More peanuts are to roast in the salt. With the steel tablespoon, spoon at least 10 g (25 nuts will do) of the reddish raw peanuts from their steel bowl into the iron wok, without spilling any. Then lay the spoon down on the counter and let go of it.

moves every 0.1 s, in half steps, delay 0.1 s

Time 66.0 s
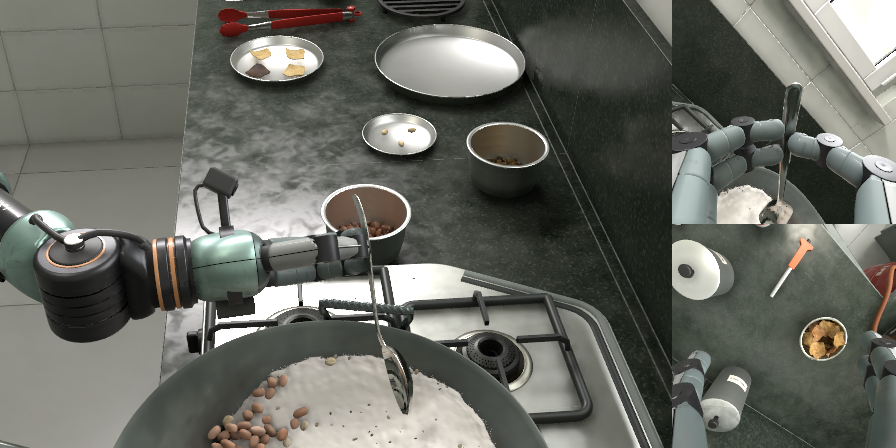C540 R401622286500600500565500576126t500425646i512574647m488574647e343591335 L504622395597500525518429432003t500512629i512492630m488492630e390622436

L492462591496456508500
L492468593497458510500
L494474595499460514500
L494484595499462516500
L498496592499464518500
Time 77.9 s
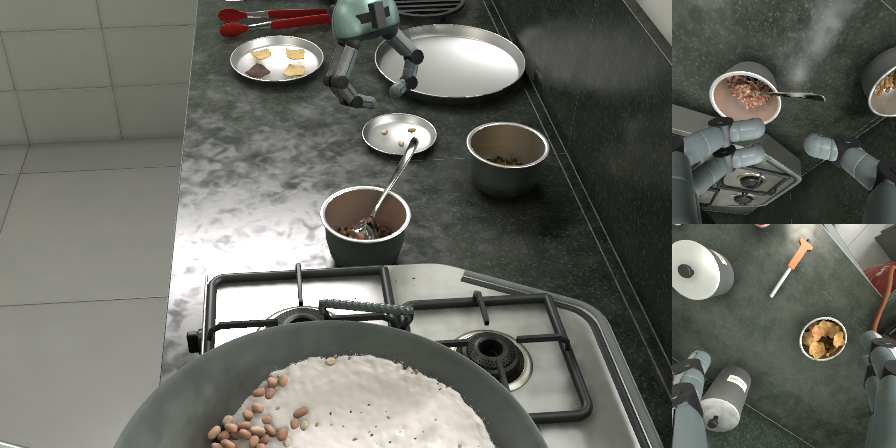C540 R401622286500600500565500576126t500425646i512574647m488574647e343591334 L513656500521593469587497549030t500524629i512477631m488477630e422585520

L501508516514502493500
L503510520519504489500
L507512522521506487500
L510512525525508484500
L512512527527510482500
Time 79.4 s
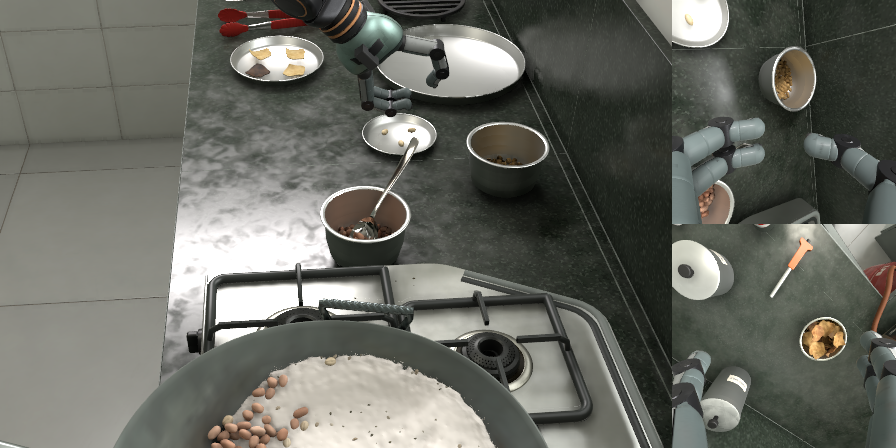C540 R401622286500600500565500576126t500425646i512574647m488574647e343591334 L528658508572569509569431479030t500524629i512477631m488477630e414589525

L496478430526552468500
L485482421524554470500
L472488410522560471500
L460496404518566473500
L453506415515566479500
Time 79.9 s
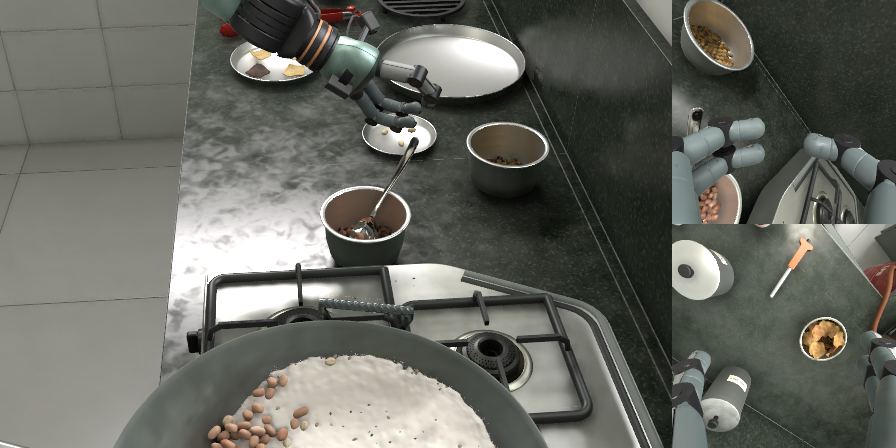C540 R401622286500600500565500576126t500425646i512574647m488574647e343591334 L525654488585550484533426441030t500524629i512477631m488477630e410591528

L454514443509558485500
L462518472501548490500
L476516501496534492500
L487510521492524493500
L494502534488516493500
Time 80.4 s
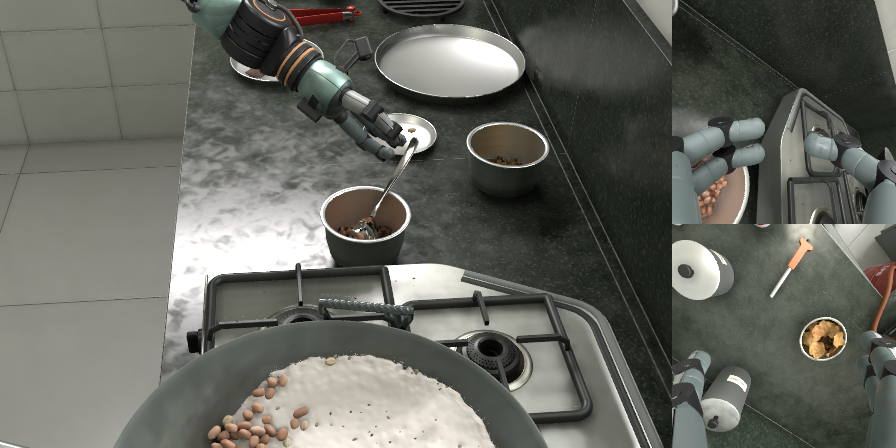C540 R401622286500600500565500576126t500425646i512574647m488574647e343591334 L517658478577542451497427432030t500524629i512477631m488477630e406594528

L499496542485512491500
L503490546485508489500
L503484546485504487500
L501480546485500485500
L499478544487500485500
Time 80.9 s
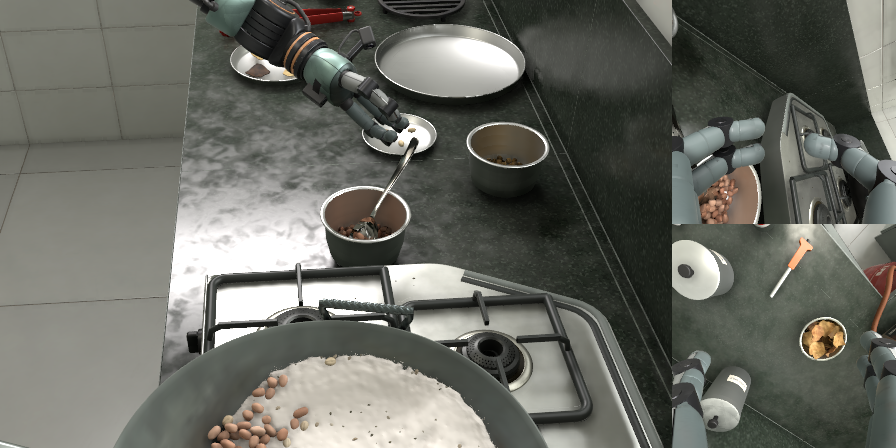C540 R401622286500600500565500576126t500425646i512574647m488574647e343591334 L518657489575528441485420443030t500524629i512477631m488477630e407597526

L498478540489500485500
L496478538489498485500
L496480534491498485500
L494482528493498486500
L493486522495498488500
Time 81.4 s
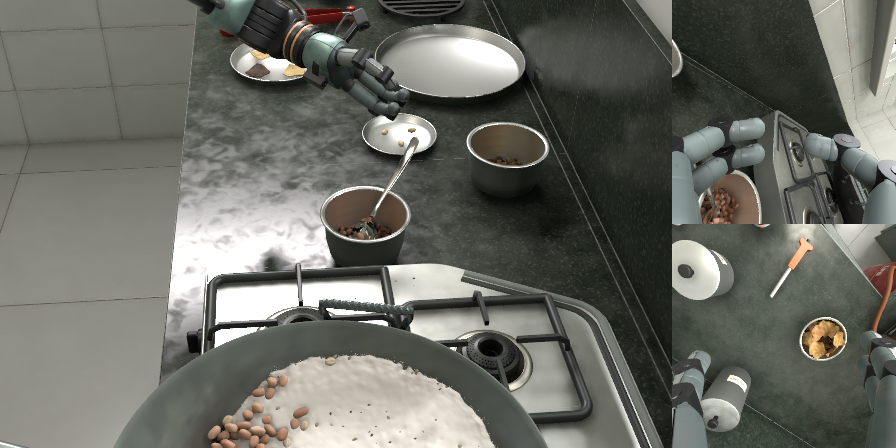C540 R401622286500600500565500576126t500425646i512574647m488574647e343591334 L518652499578513439475417450030t500524629i512477631m488477630e407599524

L493488516496498492500
L495490512498498494500
L496492506
hold
hold
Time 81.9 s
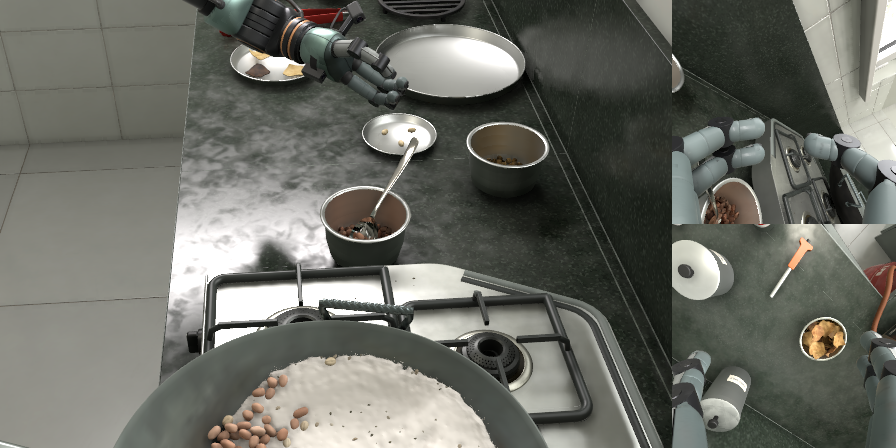C540 R401622286500600500565500576126t500425646i512574647m488574647e343591334 L518650502580507440471418451030t500524629i512477631m488477630e407600523

hold
R496504500e502504500 L496502500e502508496
R496518500e502516500 L496514500e502520496
R496534500e502530500 L496532498e502536494
R496546500e500540500 L496544498e505550488
R498548500e500542500 L498546500e505552488
R498544500e502542500 L498544500e505548492
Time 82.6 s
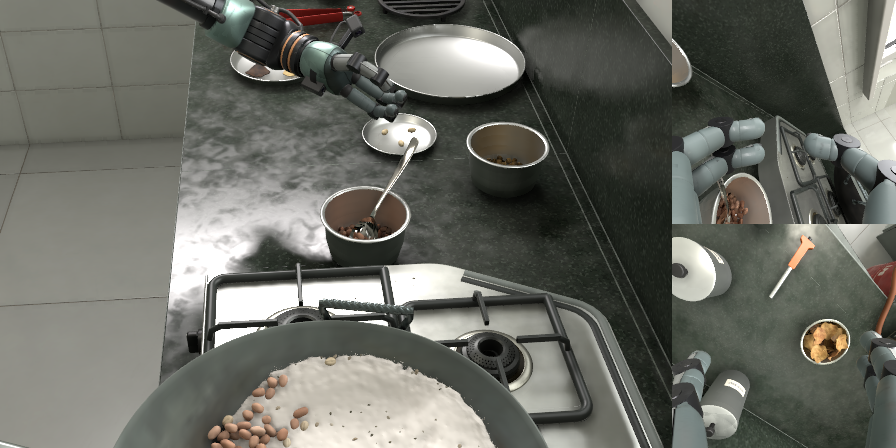C540 R401630286500600500565500576126t500425646i512574647m488574647e343599335 L518658502580507440471418451030t500524629i512477631m488477630e408609521

R496542500e502542500 L496542500e502546498
R496540500e502540500 L496540500e502544496
R496540500e502540500 L496538500e502544498
R496542500e502540500 L496540498e502546498
R496542500e502540500 L496538498e502544498
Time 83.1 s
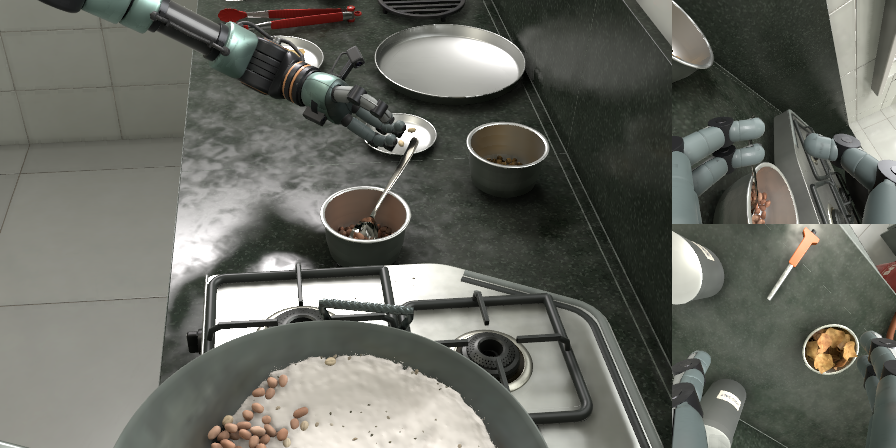C540 R401641286500600500565500576126t500425646i512574647m488574647e343608335 L518668502580507440471418451030t500524629i512477631m488477630e408618521

R496538500e502538500 L496536500e502542498
R496532500e502536498 L496532500e500538502
R496522500e504532498 L496522500e497530514
R496510500 Le499514512
hold
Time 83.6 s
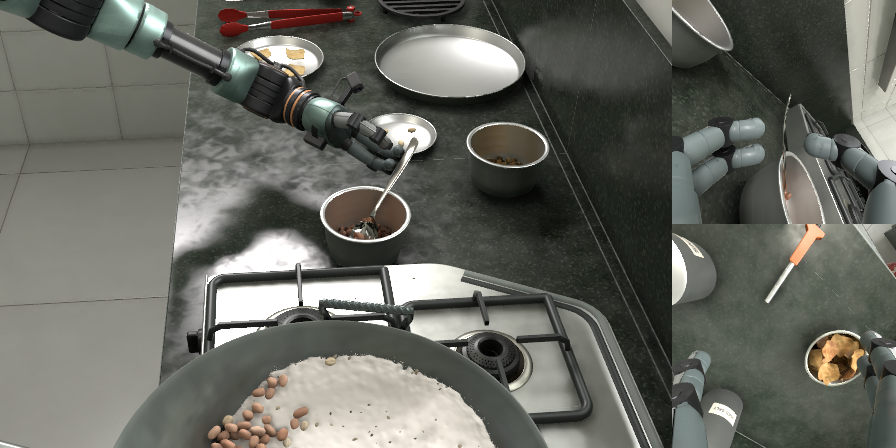C540 R401650286500600500565500576126t500425646i512574647m488574647e343618335 L518678502580507440471418451030t500524629i512477631m488477630e407627522

hold
hold
hold
hold
R498498500
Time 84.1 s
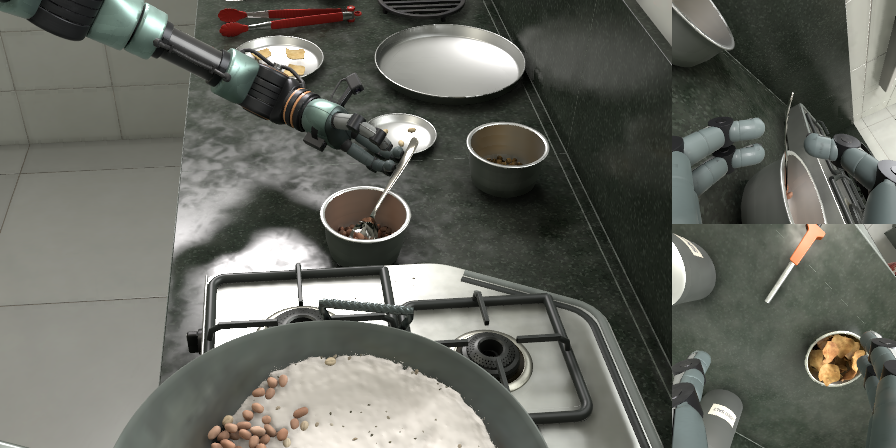C540 R401650286500600500565500576126t500425646i512574647m488574647e343619334 L518678502580507440471418451030t500524629i512477631m488477630e407628523

hold
hold
hold
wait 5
L506496494500498500500t500495500i500505500m500505500
L513498487500496500500
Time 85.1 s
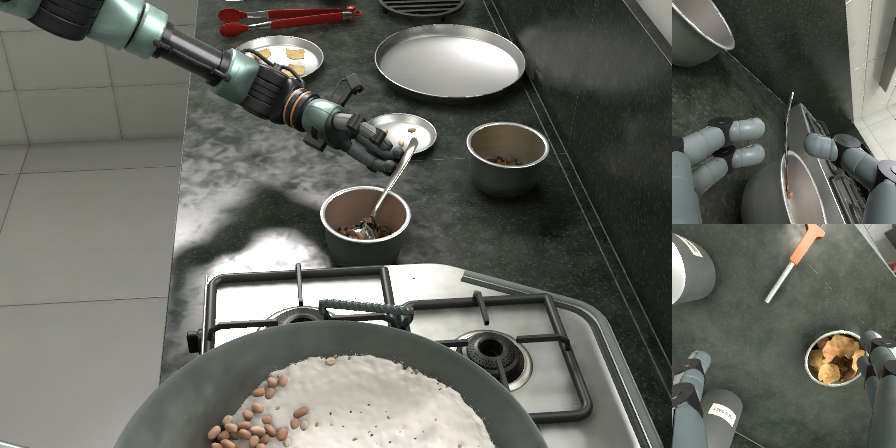C540 R401650286500600500565500576126t500425646i512574647m488574647e343618334 L518678502580507440471418451030t500524629i512477631m488477630e407628523

L519498483500494500500t500495500i500505500m500505500
L517498483500494500500i500504500m500504500
L513498487500496500500t500498500i500502500
L507498492500496500500t500501500m500501500
L504496496t500499500
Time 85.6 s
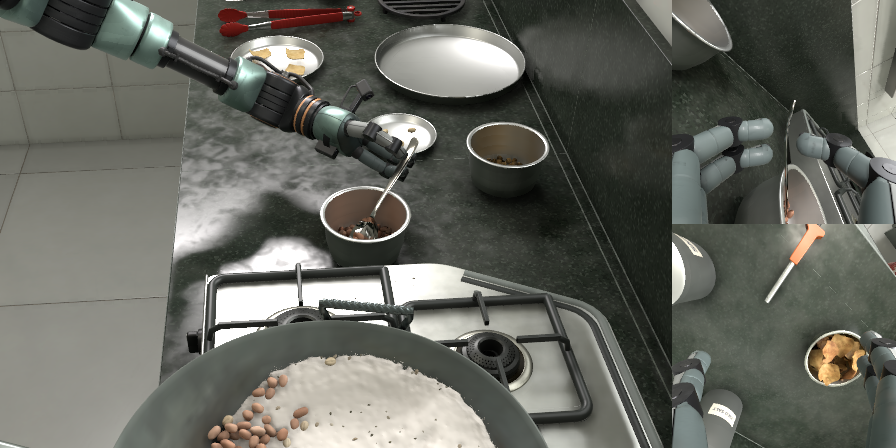C540 R401650286500600500565500576126t500425646i512574647m488574647e343618334 L523678499582507444473418450017t500518629i512484631m488484630e409630520

Lt500499499i500502499m500501499
Lt500498500i500501500m500500501
Lt500499500m500500501
Li500499500
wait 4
Lt500495500i500504500m500506499
hold
Li500505500
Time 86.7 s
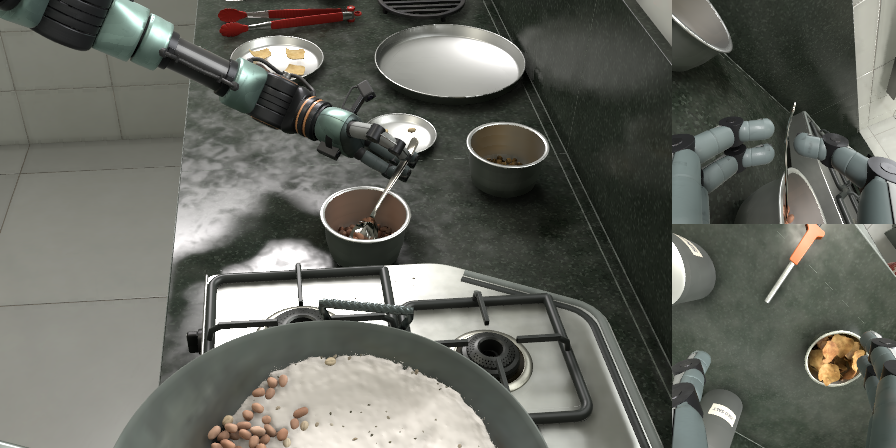C540 R401650286500600500565500576126t500425646i512574647m488574647e343618334 L523678498583507444474418450012t500515629i512485630m488487631e409630519

Lt500497500i500505500m500505500
Lt500497500i500505500m500505500
Lt500497500i500505500
Lt500496500i500505500m500504500
Lt500500499i500499500m500501500
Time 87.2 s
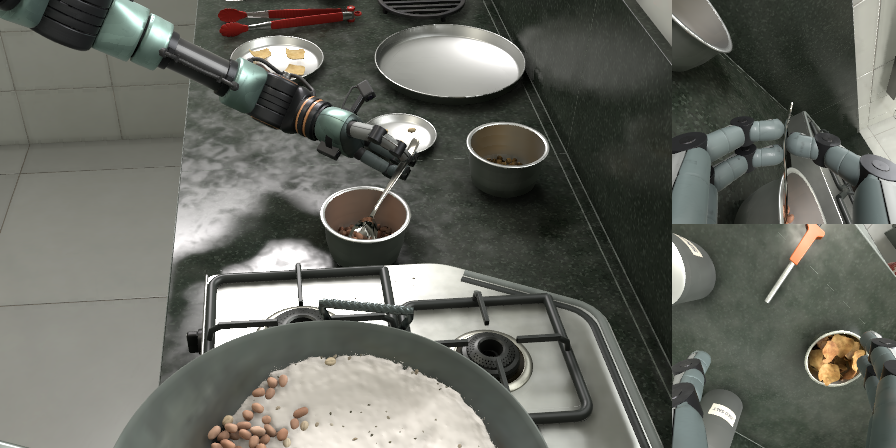C540 R401650286500600500565500576126t500425646i512574647m488574647e343618334 L523678498583507444474418450000t500510630i512492630m488493631e409630519

Lt500498497i500501498m500502498
Lt500494495i500504496m500505496
Lt500492495i500506496m500506496
Li500505498
Li500505498m500506497
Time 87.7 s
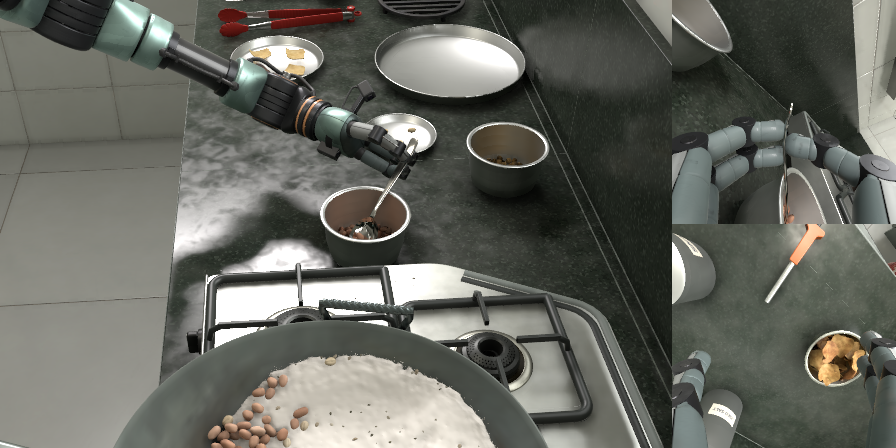C540 R401650286500600500565500576126t500425646i512574647m488574647e343618334 L523678498583507444474418450000t500509628i512493629m488494629e409630519

hold
Li500506498
hold
hold
hold
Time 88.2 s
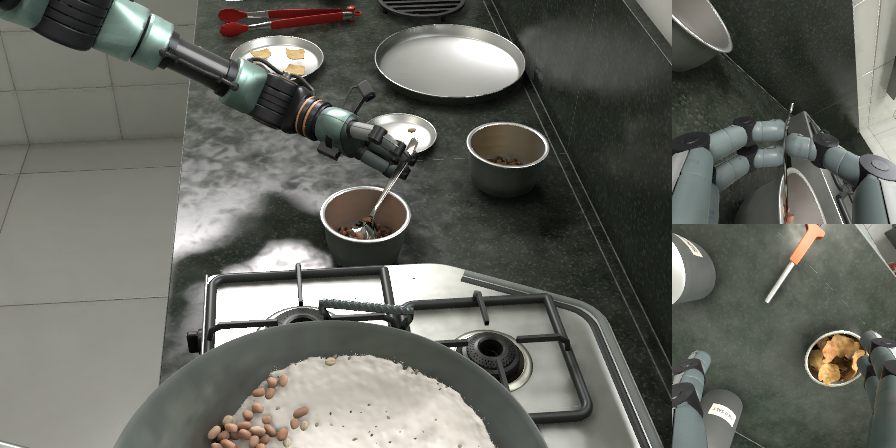C540 R401650286500600500565500576126t500425646i512574647m488574647e343618334 L523678498583507444474418450000t500509628i512494630m488494630e409630519

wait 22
Lt500494497i500506496m500507497
hold
hold
hold
hold
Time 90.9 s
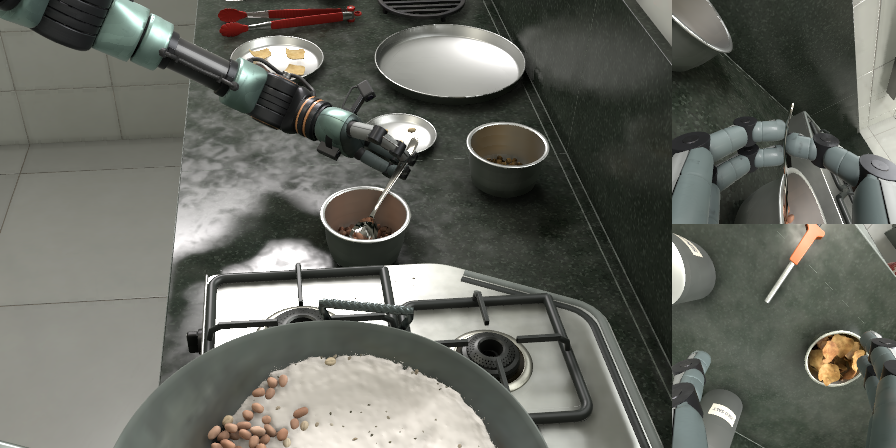C540 R401650286500600500565500576126t500425646i512574647m488574647e343618334 L523678498583507444474418450000t500509629i512494629m488495630e409630519

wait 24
L496498494500504498500i500505497m500507495
L495498488500506496500
L495500484500506496500
L495500484498504500500
L492500493492498504500
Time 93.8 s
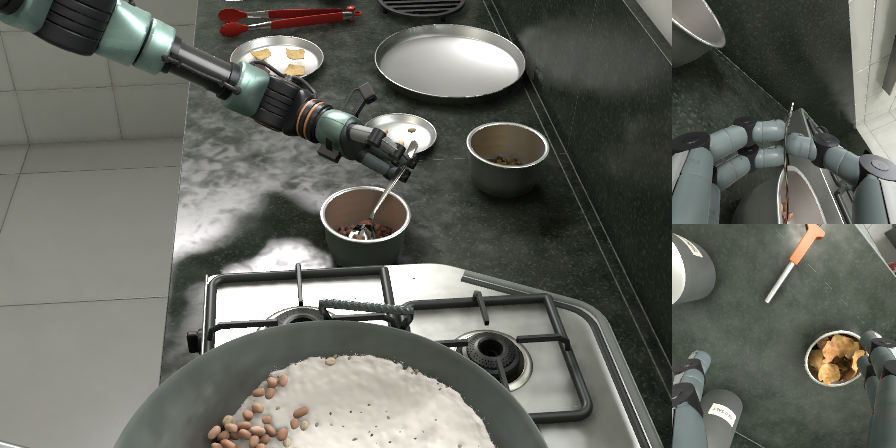C540 R401650286500600500565500576126t500425646i512574647m488574647e343618334 L523679496581506442470418451000t500509629i512494629m488495630e411631517

L492502498489494509500
L492504506487492511500
L494502506485494513500
L494502506483494513500
L496502506483494513500
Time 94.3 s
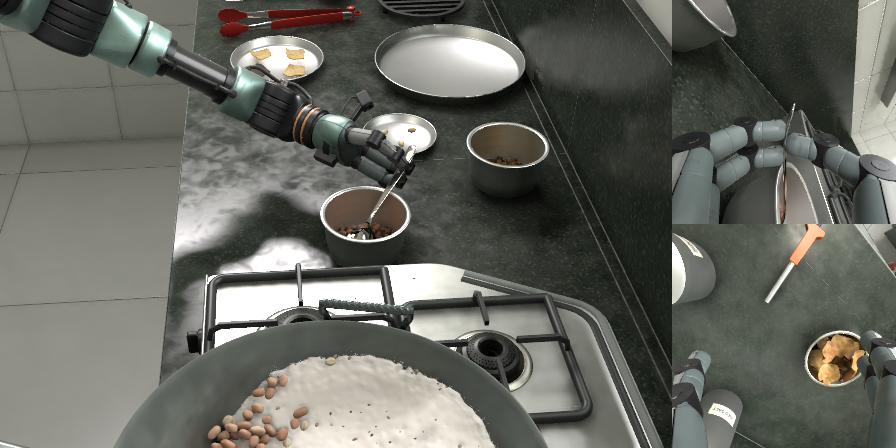C540 R401650286500600500565500576126t500425646i512574647m488574647e343619334 L522680497583507444479412458000t500509629i512494629m488495630e409631518

L496504506483494513500
L496504508481496513500
L497506510479494513500
L498504508479494513500
L499502510481494513500
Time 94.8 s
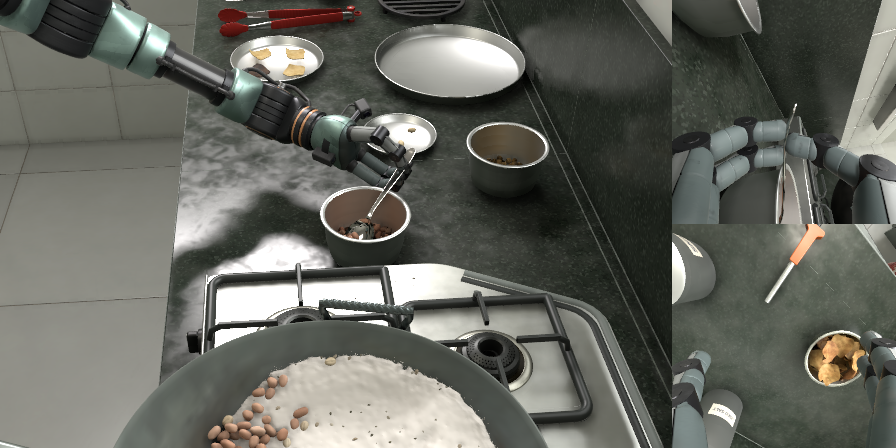C540 R401650286500600500565500576126t500425646i512574647m488574647e343618334 L522682499585507447492404473000t500509629i512494629m488494630e408632518

L499500512483494511500
L499500516485494511500
L499498516485494511500
L501496518485494509500
L501496518487494509500
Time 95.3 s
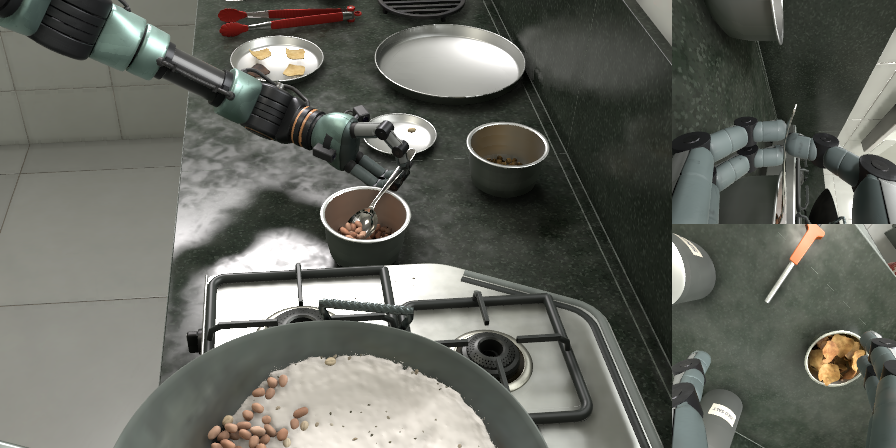C540 R401650286500600500565500576126t500425646i512574647m488574647e343618334 L523683502586509450503401488000t500509629i512494629m488494630e408632518

L501496516485494509500
L499494514483496509500
L497496512481496509500
L496498508481496509500
L492498502479494509500
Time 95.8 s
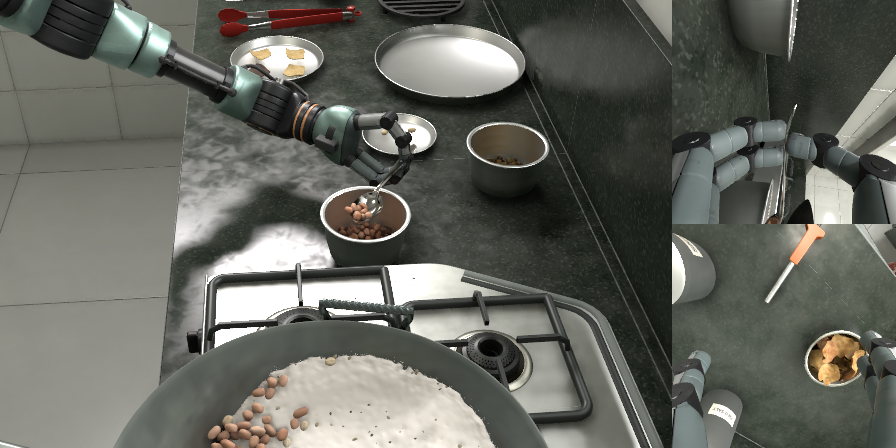C540 R401650286500600500565500576126t500425646i512574647m488574647e343618334 L524683506588509453511401503000t500509629i512494629m488494630e409632517

L490498499477494511500
L490498497477496509500
L492496496480498507500
L494498496486498505500
L494496496490498505500
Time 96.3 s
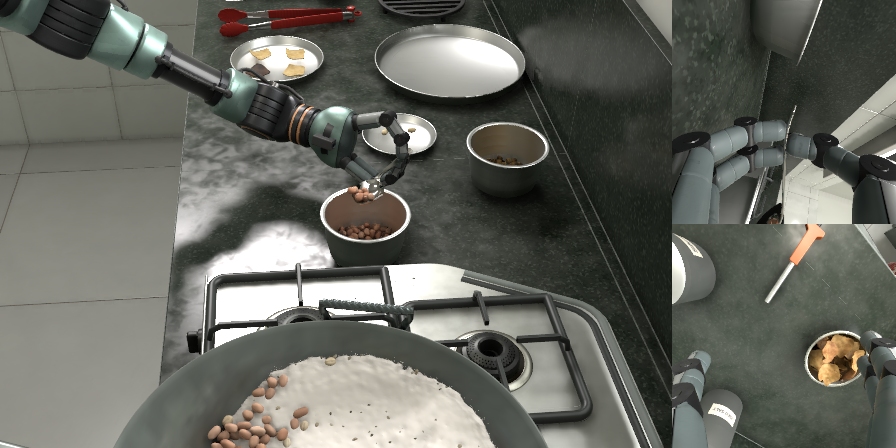C540 R401650286500600500565500576126t500425646i512574647m488574647e343618334 L523684506589507455519404522000t500509629i512494629m488494630e408632518

hold
hold
hold
hold
hold
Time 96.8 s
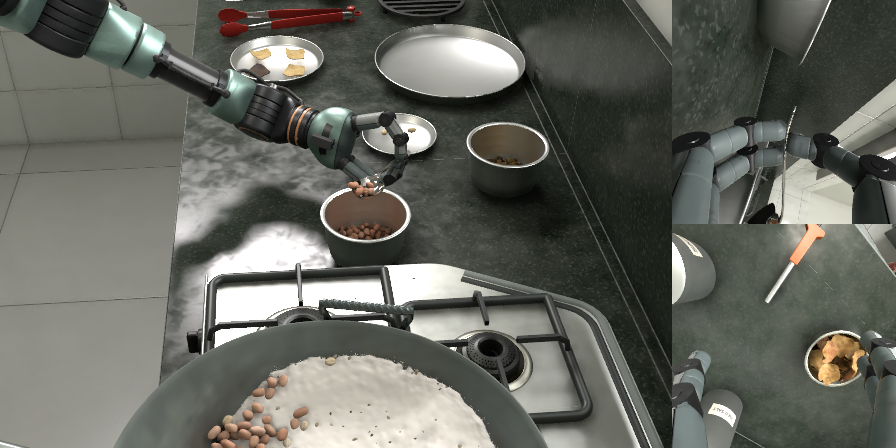C540 R401650286500600500565500576126t500425646i512574647m488574647e343618334 L522684506589507455521406527000t500509629i512494629m488494630e407632519

hold
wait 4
L498496496492502504500
L500494492483506509500
L499494488479508509500
L499494488479508509500
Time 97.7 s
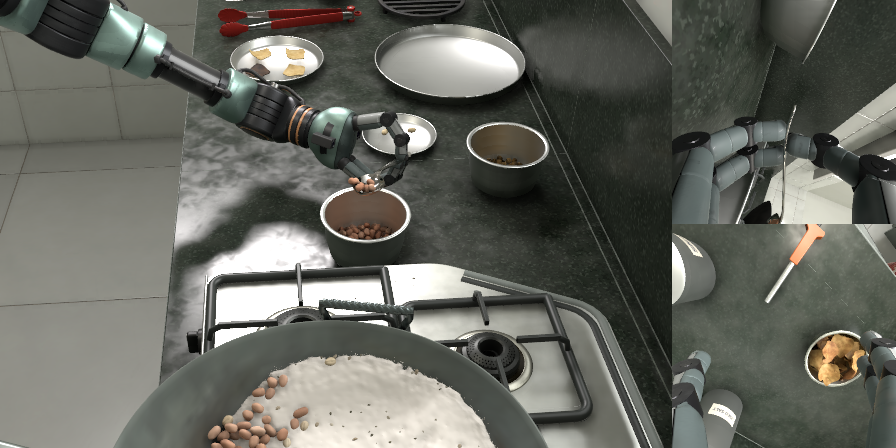C540 R401650286500600500565500576126t500425646i512574647m488574647e343618334 L522683505588507453524408531000t500509629i512494629m488494630e408632518

L497494490486504507500
hold
hold
hold
L498488500502502500500
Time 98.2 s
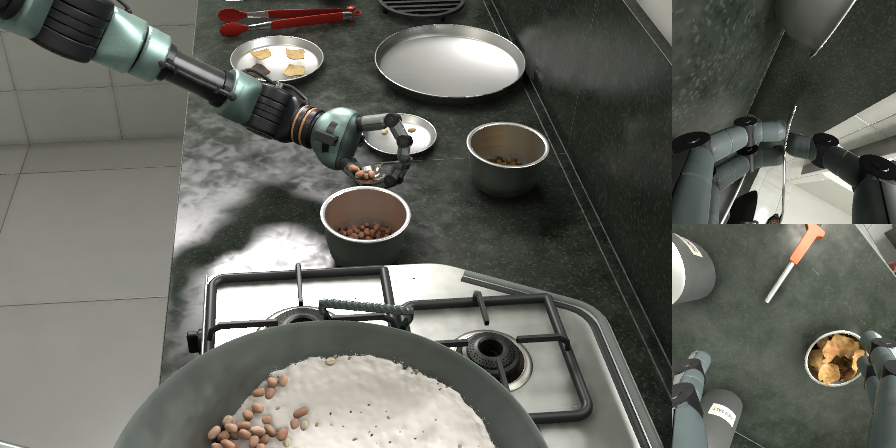C540 R401650286500600500565500576126t500425646i512574647m488574647e343618334 L523683503586506450529413539000t500509629i512494629m488495630e409633516

L502480498502504498500
L504468496504506496500i500504498m500508494
L505460492506506496500
L505450488506508496500
L507444482506510494500
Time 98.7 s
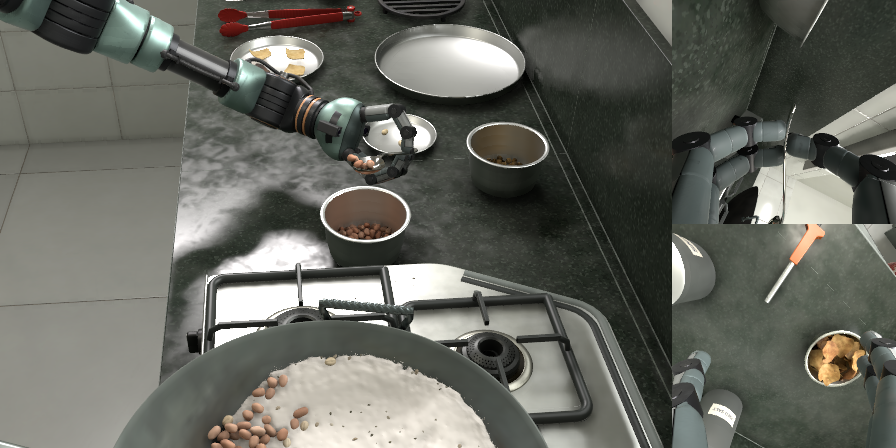C540 R401650286500600500565500576126t500425646i512574647m488574647e343618334 L524678503585506447529411536000t500509629i512494629m488495629e410630519

L510434467508512494500
L513428449508514494500
L512432433506516496500
L511440421502518496500
L511444413500518498500
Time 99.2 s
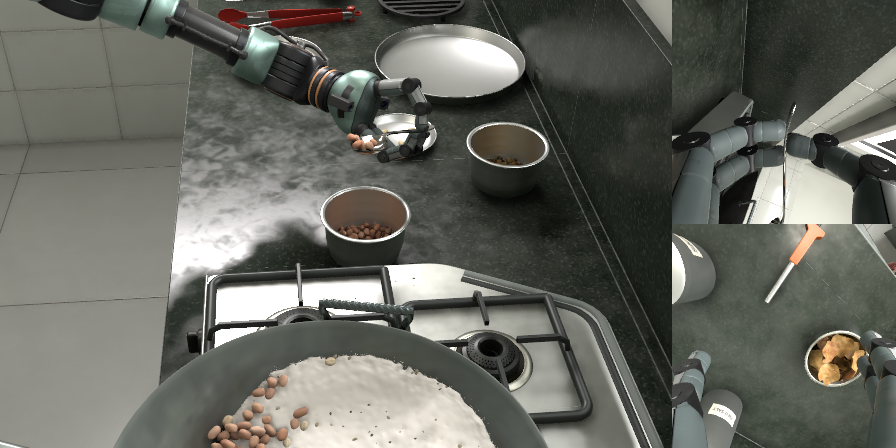C540 R401650286500600500565500576126t500425646i512574647m488574647e343618334 L527663492579506438528408527000t500509629i512494629m488495629e411621525

L508446409500514498500
L504448404500512498500
L500450402500512500500
L500452402500510500500
L498452404500508500500
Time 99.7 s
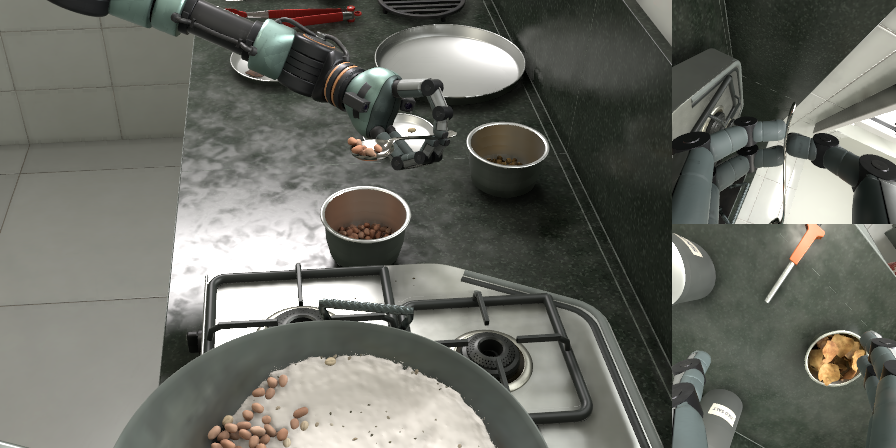C540 R401650286500600500565500576126t500425646i512574647m488574647e343619334 L530650468570505429530407523000t500509629i512494629m488495629e415620523

L498454404500508500500
L498456404500506500500
L500458406500506500500
L502458402500506500500
L504460402500506500500
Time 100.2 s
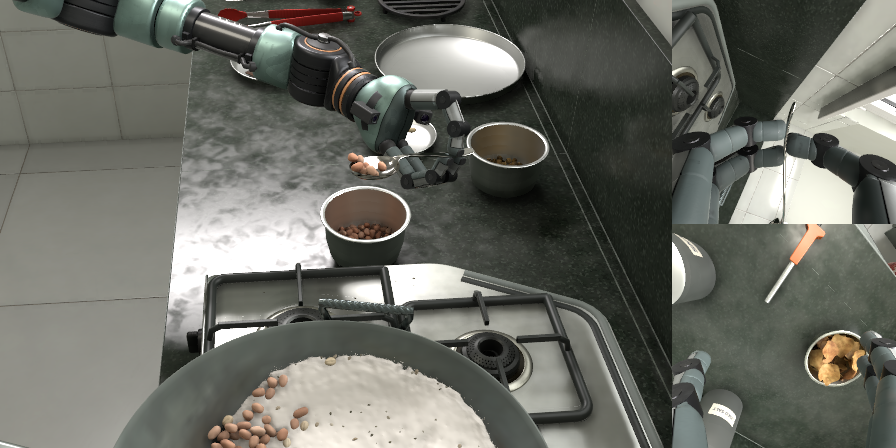C540 R401650286500600500565500576126t500425646i512574647m488574647e343619334 L531638441565505424531407521000t500509629i512494629m488495629e419626512

L504462402500506500500
L504464402500506500500
L504466402500506500500
L502472402502506502500
L502474404502506502500
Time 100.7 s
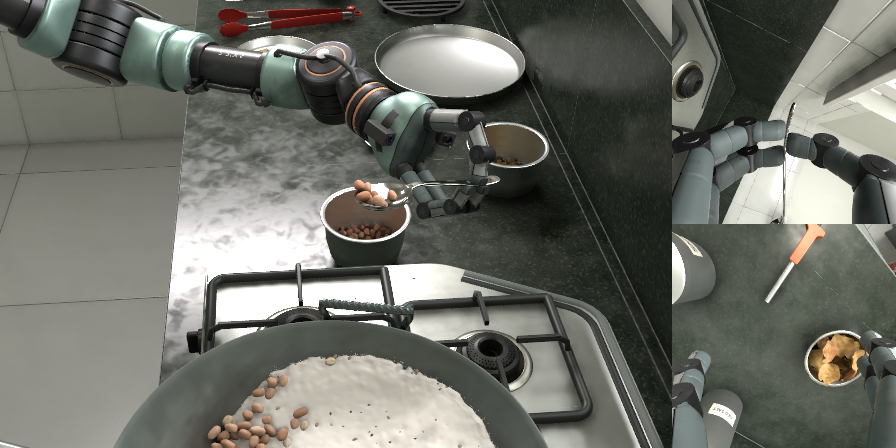C540 R401650286500600500565500576126t500425646i512574647m488574647e343619334 L533631418561504421532407520000t500509629i512494629m488495629e424632496

L500482408502506500500
L501488414502504498500
L499490418506502496500
L499488420508502494500
L500486432513502489500m500507496
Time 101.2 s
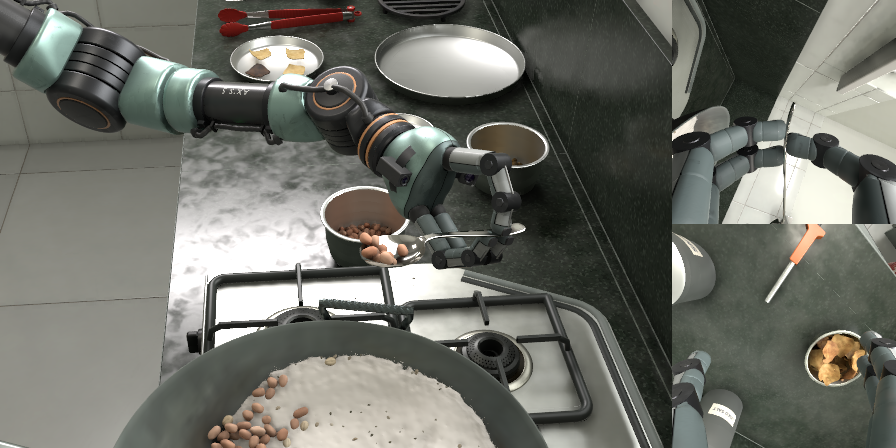C540 R401650286500600500565500576126t500425646i512574647m488574647e343619335 L535627394558505419532407517000t500509629i512494629m488495629e428633475

L501486448521502485500
L500490466527502478500
L499494480528500474500
L497494484528500474500
L495494484528498474500
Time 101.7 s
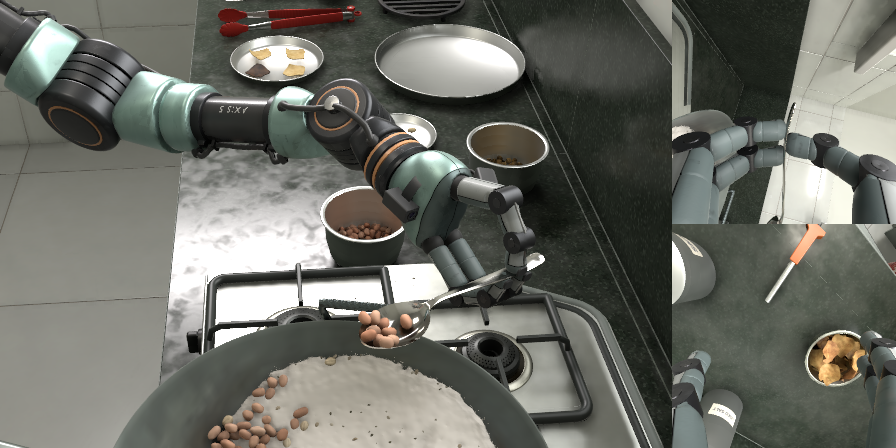C540 R401650286500600500565500576126t500425646i512574647m488574647e343619335 L535625382558512419517401498000t500509629i512494629m488495629e430630463

L491496483528498472500
L489498481526498472500
L487498483526500472500
L485498483524500470500
L483496485524498468500
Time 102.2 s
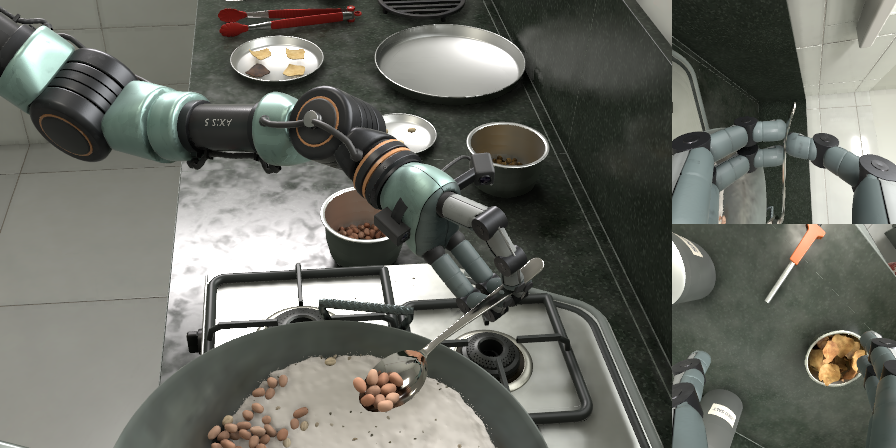C540 R401650286500600500565500576126t500425646i512574647m488574647e343619335 L534625377562517424493404474000t500509629i512494629m488495629e429631459

L483494485522498469500
L479494483522500469500
L477492483522500469500
L475492484524500468500
L475492484524500468500
